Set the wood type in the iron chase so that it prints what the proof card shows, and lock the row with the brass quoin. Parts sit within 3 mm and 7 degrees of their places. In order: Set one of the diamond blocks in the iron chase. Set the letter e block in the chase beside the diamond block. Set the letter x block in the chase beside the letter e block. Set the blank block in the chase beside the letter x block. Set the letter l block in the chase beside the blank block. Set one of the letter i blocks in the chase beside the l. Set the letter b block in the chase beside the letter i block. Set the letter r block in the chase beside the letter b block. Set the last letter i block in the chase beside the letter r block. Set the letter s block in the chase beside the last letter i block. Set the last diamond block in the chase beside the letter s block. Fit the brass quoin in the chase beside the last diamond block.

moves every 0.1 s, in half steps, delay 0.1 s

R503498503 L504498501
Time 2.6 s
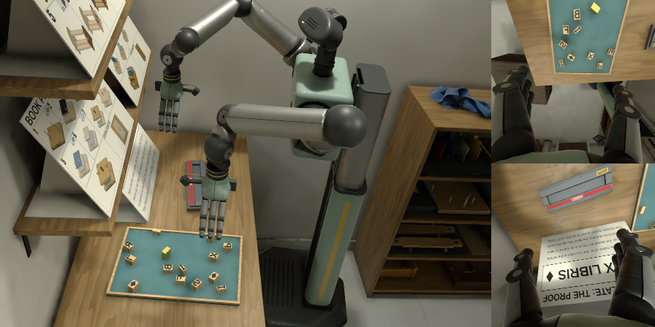C538 R453728604501600500492500400126t500425645i523574647m500574647r477574647e506639657 L496731486500600500508500600126t500576645i523426647m500426647r477426647e566638465

B497501496
B491505485
B482511469
R507496498 B474516455
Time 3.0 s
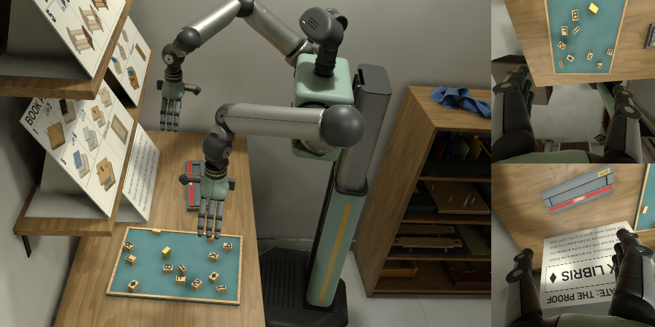C538 R456729607501600500488500401126t500425645i523574647m500574647r477574647e508639658 L495731488500600500511500599126t500576645i523426647m500426647r477426647e565638465

B467521444
B462524435
L502498501 B460526430
B460526429
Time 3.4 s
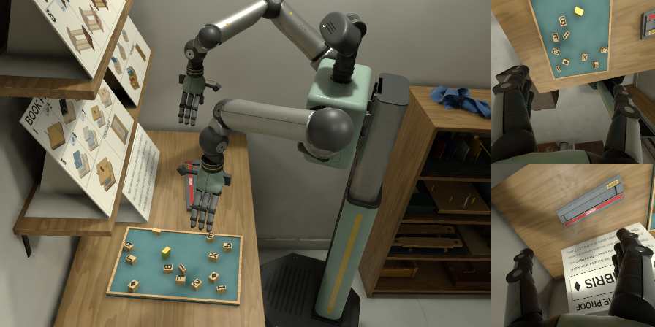C538 R475728618501600500471501404126t500425645i523574647m500574647r477574647e533639660 L493731494500600500529500596126t500576645i523426647m500426647r477426647e558638460

B460526430
B464524436
B469520446
B475515458
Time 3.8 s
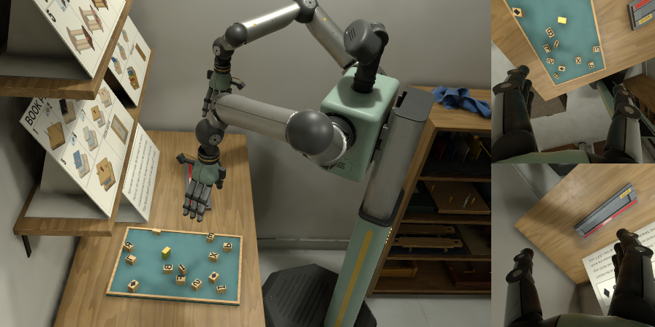C538 R497728628501600500453500412126t500425645i523574647m500574647r477574647e563640657 L490731503500600500547500588126t500576645i523426647m500426647r477426647e546638457

B483510471
B492505486
hold
hold
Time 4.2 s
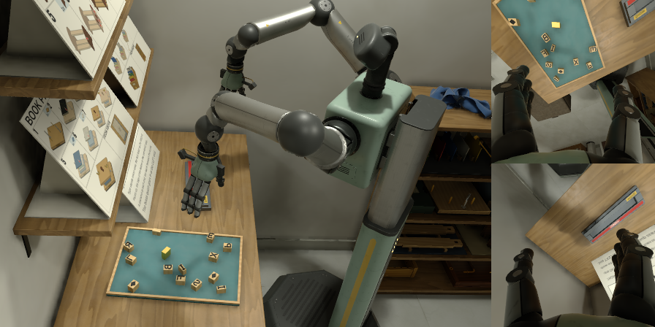C538 R506728630501600500446500416126t500425645i523574647m500574647r477574647e576640653 L489731506500600500554500584126t500576645i523426647m500426647r477426647e540638456

hold
hold
hold
hold
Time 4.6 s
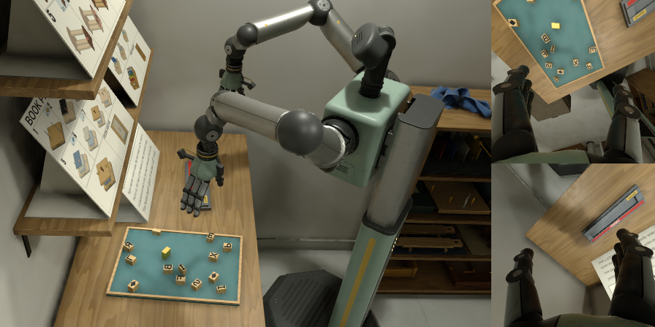C538 R505728630501600500446500416126t500425645i523574647m500574647r477574647e576639653 L489731506500600500553500585126t500576645i523426647m500426647r477426647e541638456

hold
hold
R504496501 L504496501
R504486500e497490497 L504486500e497490501
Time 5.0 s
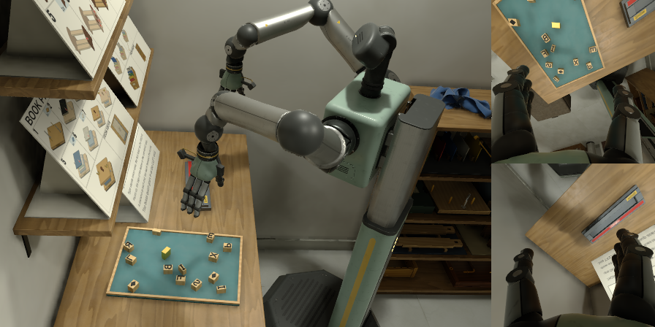C538 R505728630501600500446500416126t500425645i523574647m500574647r477574647e576639653 L489731506500600500553500585126t500576645i523426647m500426647r477426647e541638455

R504472500e497476497 L504472500e496474500
R504460500e497464497 L503460499e495462502
R504450501e498458495 L504450501e499456504
R502448501e498458495 L504446501e500454504
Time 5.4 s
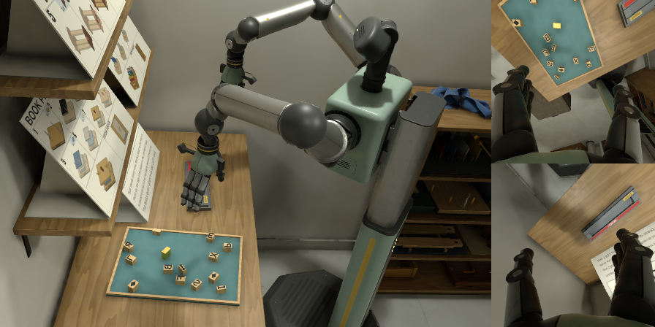C538 R505722630501600500446501416126t500425645i523574647m500574647r477574647e576634653 L489725506500600500553500585126t500576645i523426647m500426647r477426647e541633455

R502454501e498460495 L502452501e497456503
R504458501e497460497 L502458501e495460502
R504460501e497462497 L504460501e495462502
R504458501e496462499 L504458501e496460500
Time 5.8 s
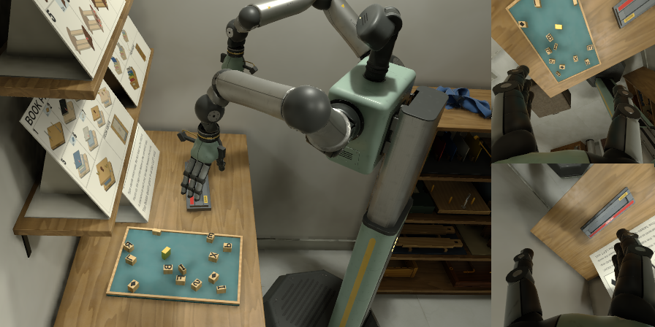C538 R505712630501600500447500416126t500425645i523574647m500574647r477574647e577625653 L489715506500600500553500585126t500576645i523426647m500426647r477426647e542623456

R504458501e496460499 L504456500e496458500
R504456500e497460497 L504456500e495456502
R504456500e497460497 L504456501e495458502
R504458501e497462497 L504458501e495460502
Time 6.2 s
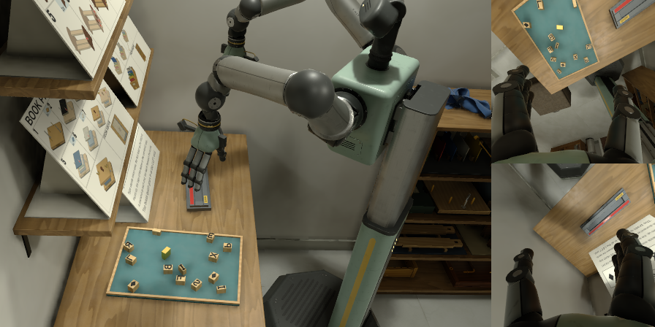C538 R505703630501600500446500416126t500425645i523574647m500574647r477574647e577616653 L489706506500600500553500585126t500576645i523426647m500426647r477426647e542614456

R504468501e494466498 L502466501e493464502
R502480501e494476500 L503480499e491474501
hold
L504498501
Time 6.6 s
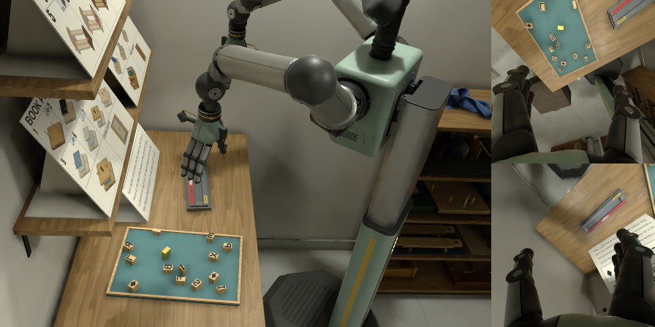C538 R505697630501600500446500416126t500425645i523574647m500574647r477574647e576608653 L489700506500600500553500585126t500576645i523426647m500426647r477426647e541607456

hold
hold
hold
L504498501
L500502504502500501500
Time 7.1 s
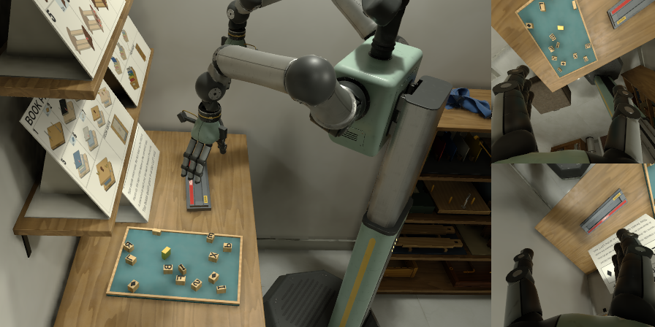C538 R505697630501600500446500416126t500425645i523574647m500574647r477574647e576608653 L489700506500600500553500585126t500576645i523426647m500426647r477426647e541607455

L495512513505500504500
L489522524507498505500
L485532535511498506500
L482540549516496508500e469532493
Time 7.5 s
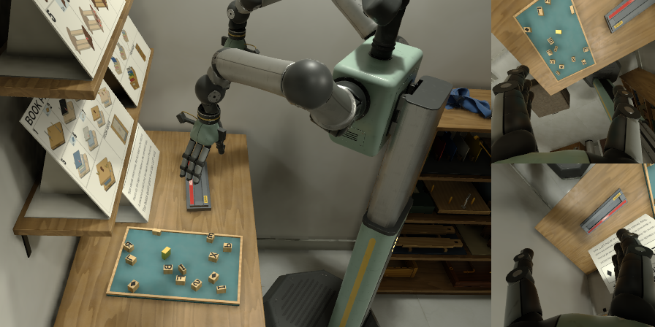C538 R505697630501600500446500416126t500425645i523574647m500574647r477574647e576608653 L487703509498600503553498585126t500576645i523426647m500426647r477426647e539609455

L480546559522494510500e467540490
L480552571526490510500e462552488
L480554584531486509500e458566487
L480554595537480509500e459576485
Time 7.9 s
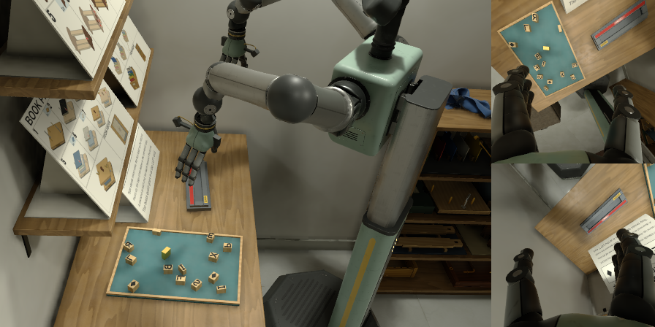C538 R505697630501600500446500416126t500425645i523574647m500574647r477574647e576608653 L482713521492598518550488586126t500576645i523426647m500426647r477426647e532618453

L483550603541474509500e463584484
L487544610547468507500e464592487
L489536611552460502500e470604489
L490526607556452497500e478608490
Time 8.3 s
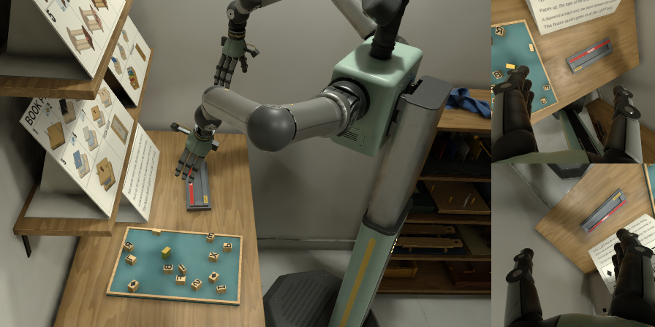C538 R505697630501600500446501416126t500425645i523574647m500574647r477574647e576608653 L478725544482589543535465587126t500576645i523426647m500426647r477426647e523635450

L490518596556446493500e486614493
L488510583558440487500
L488506568560432482500
L487506546558428475500e515618501
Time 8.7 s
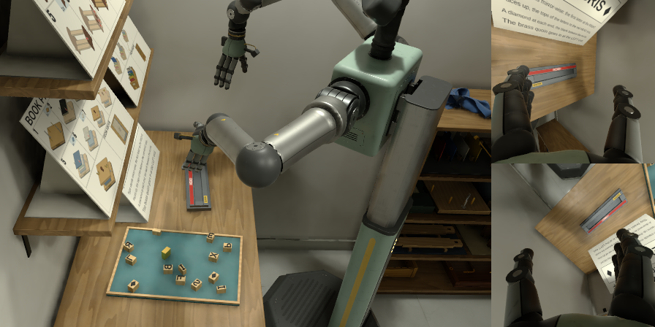C538 R505697630501600500446500416126t500425645i523574647m500574647r477574647e576608653 L474730565465568565499431572126t500576645i523426647m500426647r477426647e520659448

L487510525556424470500e526624503
L489518502556420465500
L495526485553420462500
L505536470549422459500
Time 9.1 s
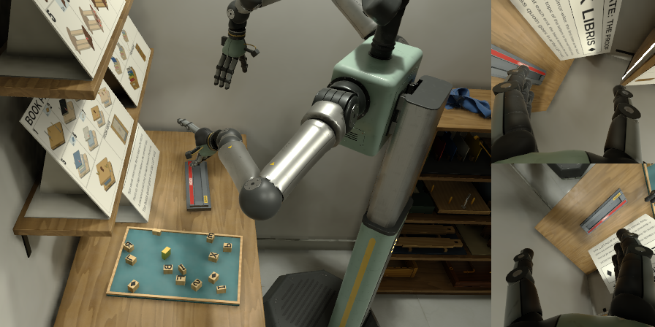C538 R505697630501600500446500416126t500425645i523574647m500574647r477574647e576608653 L470732571441551563452415524126t500576645i523426647m500426647r477426647e525683449

L513546458544422457500
L524554453539424457500
L533558452535428457500
L543558452530434458500e554562520
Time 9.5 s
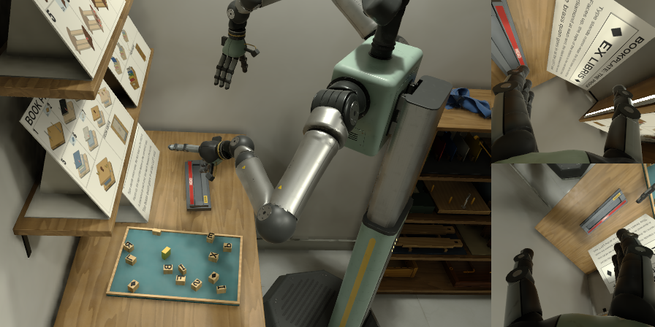C538 R505697630501600500446500416126t500425645i523574647m500574647r477574647e576608653 L472743562428555541431438463126t500576645i523426647m500426647r477426647e537703451

L549556454525440460500e549548518
L551552461522446463500e548546520
L552546468518452468500e544542519
L548538473512460473500e536532518
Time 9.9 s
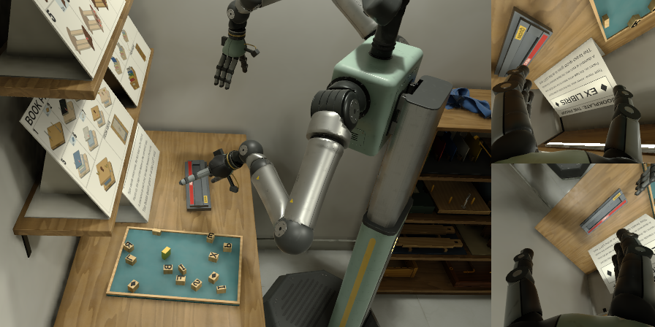C538 R505697630501600500446500416126t500425645i523574647m500574647r477574647e576608653 L482756552432571521444470423126t500576645i523426647m500426647r477426647e549715455

L541530481508468477500e529524515
L533520487506478483500e521518512
L522512493503488491500e515514510
L511504498501494496500e506508507
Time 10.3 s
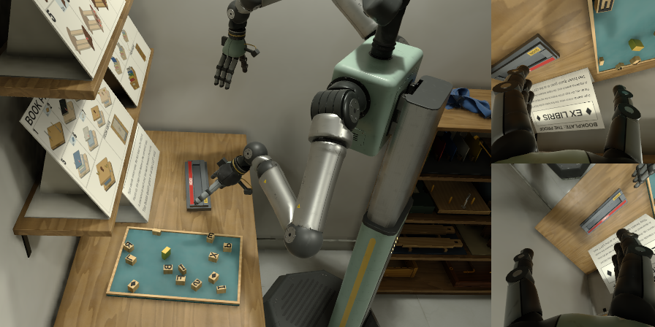C538 R505697630501600500446500416126t500425645i523574647m500574647r477574647e576608653 L491763547442580512461485409126t500576645i523426647m500426647r477426647e556720457

hold
hold
hold
hold
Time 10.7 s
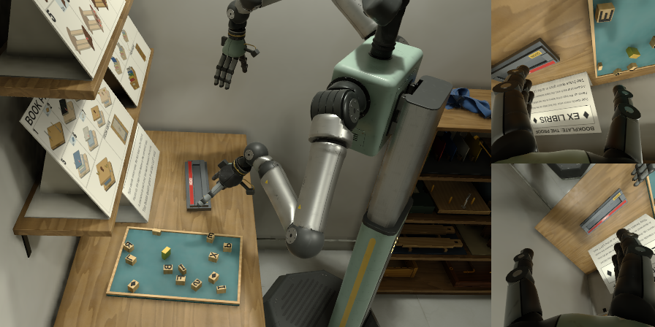C538 R505697630501600500446500416126t500425645i523574647m500574647r477574647e576608653 L492764546443581511463486408126t500576645i523426647m500426647r477426647e556720457

L506498502
L508496503
hold
hold
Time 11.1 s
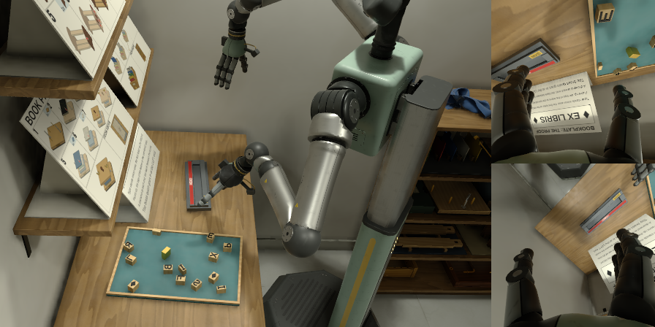C538 R505697630501600500446500416126t500425645i523574647m500574647r477574647e576608653 L492763546443581511463486408126t500576645i523426647m500426647r477426647e554718456

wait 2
Li500498499r500498499
Li500490495r500490495
Li500486493r500486493
Li500480489r500480489
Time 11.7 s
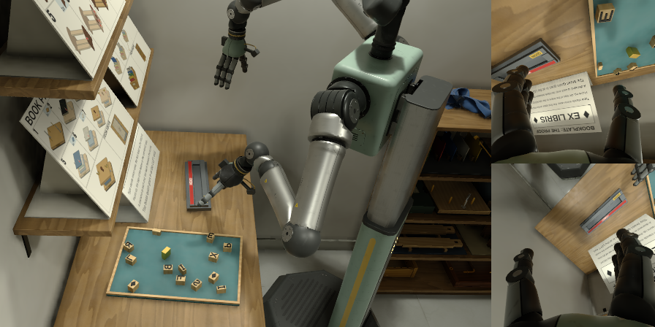C538 R505697630501600500446500416126t500425645i523574647m500574647r477574647e576608653 L492763546443581511463486408126t500576645i523424646m500426647r477424646e554718456

Li500484491r500483489
Li500487491r500487491
Li500491492r500490492
hold
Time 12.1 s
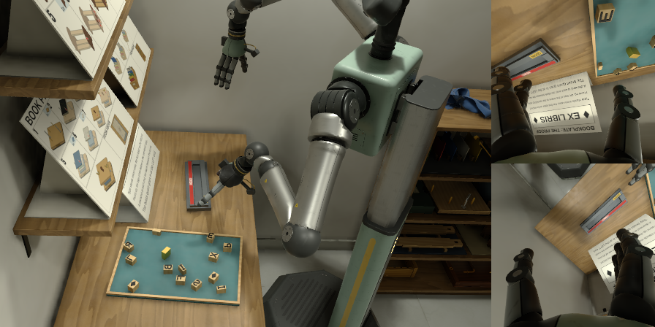C538 R505697630501600500446500416126t500425645i523574647m500574647r477574647e576608653 L492763546443581511463486408126t500576645i523403634m500426647r477404634e554718456

hold
L500494506501502498500t500496500m500504500
L493490502500504496500t500493500m500507500
L496498482497502490500t500490500m500510500
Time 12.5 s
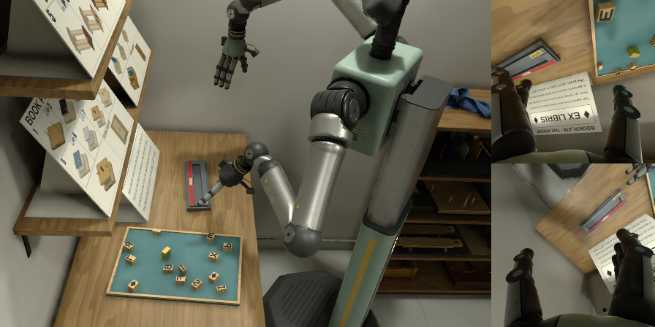C538 R505697630501600500446501416126t500425645i523574647m500574647r477574647e576608653 L492763547443582512462486409126t500575645i523402633m500427647r477398629e558722458

L494502464496500488500t500489500m500511500e626576621
L489502460495502485500t500490500m500511500e587558633
L480502456494504483500t500492500m500511500e546544630
L476504450492504480500t500494500m500511500e501532607
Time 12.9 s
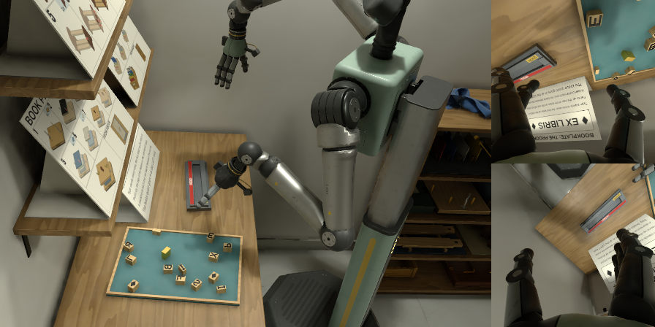C538 R506697630501600500446500416126t500425645i523574647m500574647r477574647e576608653 L490763541452587511459488410106t500563646i523402633m500440647r477397629e587739485

L471506445494504481500t500495500m500511500e470524576
L469510440495504483500t500494499m500511500e456518554
L467512439496502488500t500493499m500511500e453512540
L467512441495502490500t500492499m500511500e452508527
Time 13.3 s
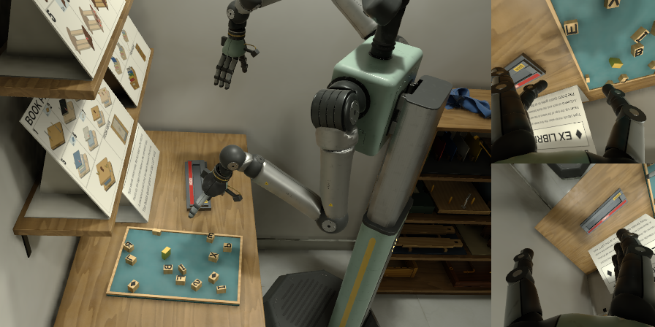C538 R505697630501600500446500416126t500425645i523574647m500574647r477574647e576608653 L484765530465593509454491412087t500557646i523402633m500452647r477397629e585745506

L466512443497500490500t500491500m500512500
L466514443496500492500t500491500m500512500
L466516443496500494500t500491500m500510500
L466516443498502495500t500491500m500505500
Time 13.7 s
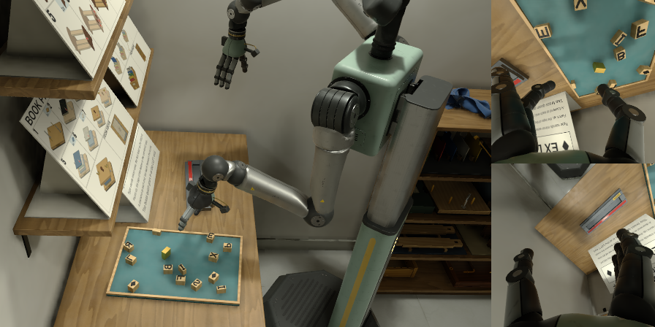C538 R505697630501600500446500416126t500425645i523574647m500574647r477574647e576608653 L476769517472596508452493412065t500548645i523402633m500465647r477397629e575746513

L466514443498502495500t500491500m500504500
L465514444498500495500t500490500
L463514444496500492500t500489500
L461514445496500492500t500497499m500506498r500501501
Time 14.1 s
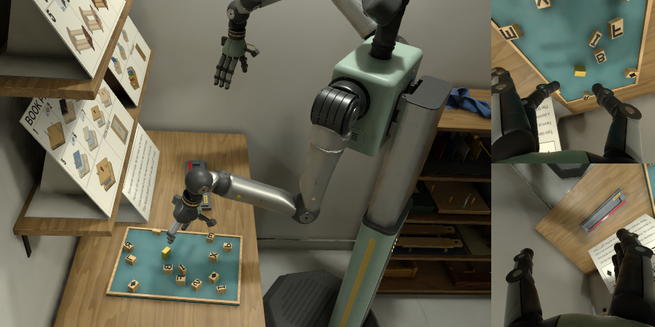C538 R505697630501600500446500416126t500425645i523574647m500574647r477574647e576608653 L468772505476597507451494413050t500539645i523402633m500471647r477397629e565746515

L461512445496502492500t500488497i500498498m500520493r500504504
L460510447497502490500t500498500i500495496m500499500r500499500
L457510448495502490500t500497500m500499501r500499500
L456508447495500490500t500500501i500496496m500489503
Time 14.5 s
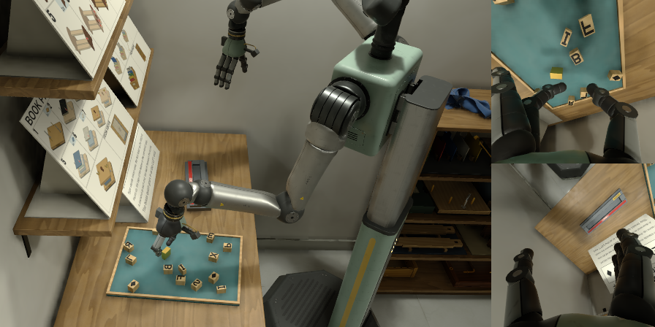C538 R505697630501600500446500416126t500425645i523574647m500574647r477574647e576608653 L459776493484599505449496414028t500530644i523403634m500483643r477399631e552743512

L455508449497502490500i500496497
L455508449498502489500
L459508455496502488500
L464504459495500490500
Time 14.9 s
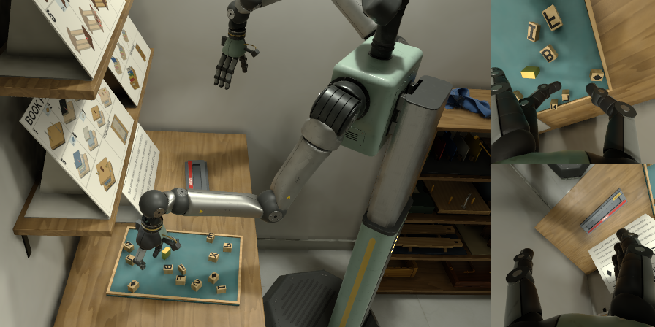C538 R505697630501600500446500416126t500425645i523574647m500574647r477574647e576608653 L449779482492600503448499415039t500530645i523399631m500473646r477398629e537738506

L469504467496500492500
L474502471498502495500
L484500481499502497500
L495498492
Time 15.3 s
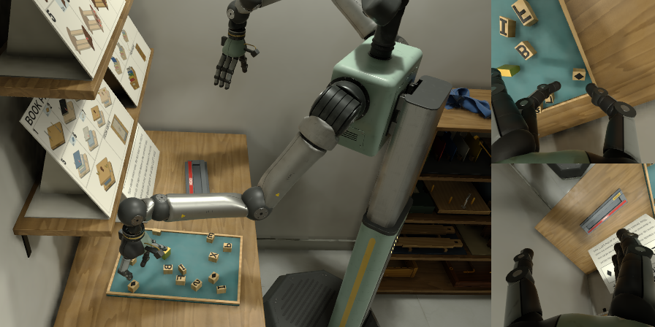C538 R505697630501600500446500416126t500425645i523574647m500574647r477574647e576608653 L441780474500600501447500415039t500530645i523397629m500473646r477398629e527731501

hold
hold
L502516501500498500500
L498536499500496500500
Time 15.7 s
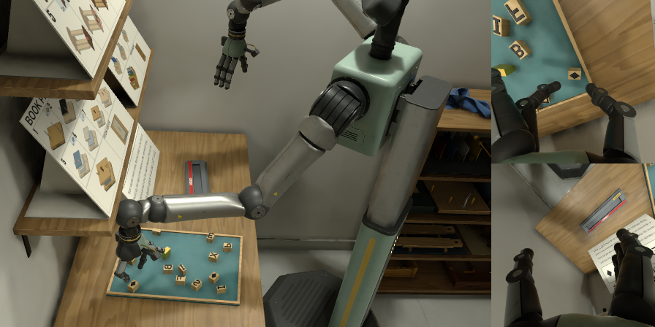C538 R505697630501600500446500416126t500425645i523574647m500574647r477574647e576608653 L440780472500600500447500415039t500530645i523397629m500473646r477398629e526730501

L498542499
L501540498499498502500t500499500m500501500
L503534499t500496500m500504500
L502528501
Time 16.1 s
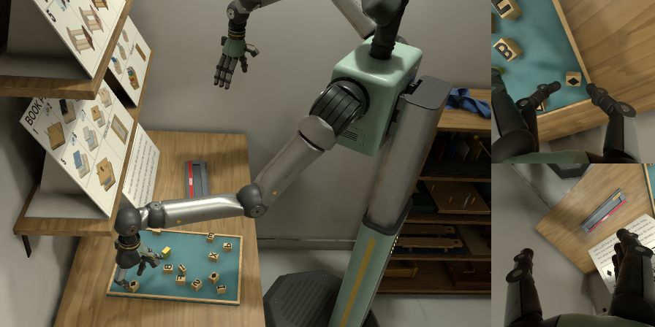C538 R505697630501600500446501416126t500425645i523574647m500574647r477574647e576608653 L439789472500600501449501414039t500530645i523397629m500473646r477398629e525730502

L502516501t500496500m500504500
L504506501t500496500m500504500
L502500501t500496500m500504500
Lt500496500m500504500
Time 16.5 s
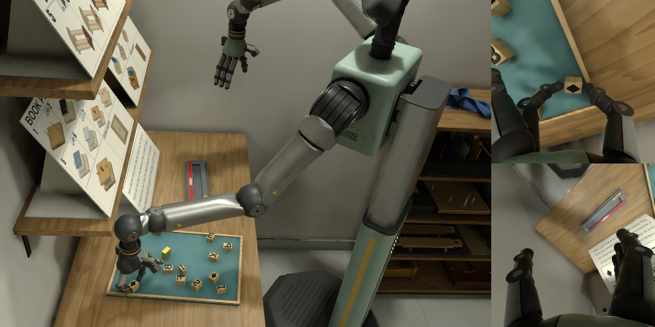C538 R505697630501600500446500416126t500425645i523574647m500574647r477574647e576608653 L439794472500600500449500414031t500525645i523397629m500477646r477398629e525730502

Lt500499500m500501500
Lt500495499i500503502m500507498r500502502
Lt500491497i500506505m500514495r500505505
Lt500489497i500506505m500517494r500506505
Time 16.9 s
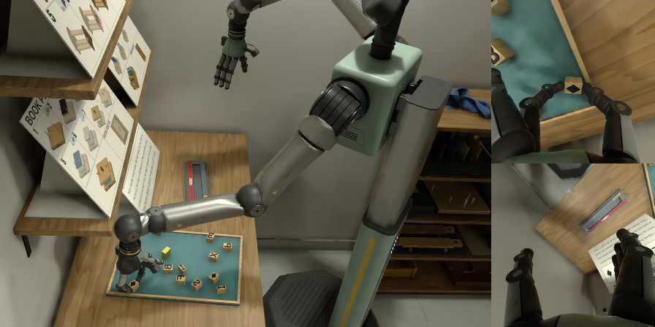C538 R505697630501600500446500416126t500425645i523574647m500574647r477574647e576608653 L439794472500600500449500414026t500523645i523398629m500479646r477398629e525730502

Lt500490496i500506505r500506505
L503496499t500489496i500506505m500516494r500506505
Li500507505r500507505
Li500507504
